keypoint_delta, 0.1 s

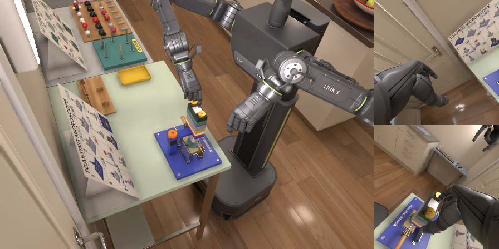R 76 782 788, 9 99 5, 44 1 -90, 44, tips 12 0 105, 13 77 105, 5 37 62, -8 34 56, -18 33 50. L 183 626 529, 0 100 0, 84 0 55, 33, tips 13 -8 105, 12 -70 105, 5 -37 62, -9 -34 56, -18 -33 50. Base. Camera 1046, 5 76 64, 100 -6 0

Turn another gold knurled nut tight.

R477504488548491510539490534t500509500i500489500m500500500r500500499l500500499 L499500500497500497504500502t500500500i500500500m500500500r500500500l501500499 B500500500
